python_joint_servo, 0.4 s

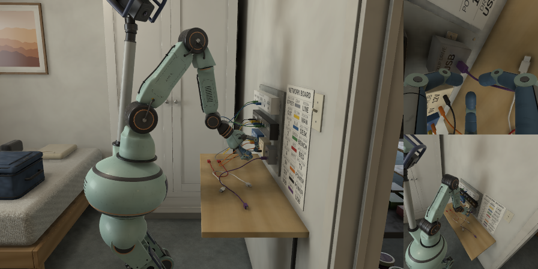R joints -6 24 139 -154 40 -1, 485 -12 935, 73 -19 -65, -60 27 -75, 28, tips 0 -22 132, 19 11 132, -19 11 133. Torso joints 285. Base. Camera -144 -1226 1344, 29 93 -23, 96 -30 1
arm.servo_j([-0.110, 0.416, 2.419, -2.693, 0.699, -0.012])
arm.gripper.move(0.028)
arm.move_thumb(0.000, -0.022, 0.132)
arm.move_index(0.019, 0.011, 0.132)
arm.move_middle(-0.019, 0.011, 0.133)
torso.move(0.285)
base.move(0.000, 0.000, 0.000)

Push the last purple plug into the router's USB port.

arm.servo_j([-0.062, 0.271, 2.480, -2.197, 0.569, -0.167])
arm.move_thumb(0.000, -0.022, 0.133)
arm.move_index(0.019, 0.011, 0.133)
